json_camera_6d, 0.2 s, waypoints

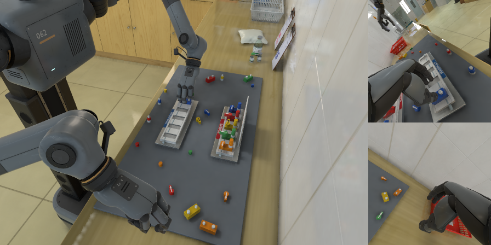R -83 193 527, 0 73 69, 93 26 -27, 60, tips 17 9 123, 27 85 125, 6 85 125, -13 40 66. L 2 -111 1098, -1 73 68, 30 -65 70, 31, tips 17 -23 124, 26 -70 125, 6 -70 125, -13 -40 67. Base. Camera 755, 0 -72 -69
{"right": {"position": [-0.083, 0.193, 0.527], "rotation": [0.373, -0.637, 0.675, 0.928, 0.259, -0.269], "gripper": 0.060, "thumb": [0.017, 0.009, 0.123], "index": [0.027, 0.085, 0.125], "middle": [0.006, 0.085, 0.125], "ring": [-0.013, 0.040, 0.066]}, "left": {"position": [0.002, -0.111, 1.098], "rotation": [-0.955, -0.211, 0.210, 0.297, -0.650, 0.699], "gripper": 0.031, "thumb": [0.017, -0.023, 0.124], "index": [0.026, -0.070, 0.125], "middle": [0.006, -0.070, 0.125], "ring": [-0.013, -0.040, 0.067]}, "base": [0.000, 0.000, 0.000]}

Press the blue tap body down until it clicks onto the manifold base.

{"right": {"position": [-0.083, 0.193, 0.527], "rotation": [0.373, -0.637, 0.675, 0.928, 0.259, -0.268], "gripper": 0.060, "thumb": [0.017, 0.008, 0.123], "index": [0.027, 0.085, 0.125], "middle": [0.006, 0.085, 0.125], "ring": [-0.013, 0.040, 0.066]}, "left": {"position": [0.000, -0.100, 1.096], "rotation": [-0.954, -0.208, 0.216, 0.300, -0.656, 0.693], "gripper": 0.031, "thumb": [0.017, -0.023, 0.124], "index": [0.025, -0.070, 0.125], "middle": [0.006, -0.070, 0.124], "ring": [-0.013, -0.040, 0.066]}, "base": [0.000, 0.000, 0.000]}
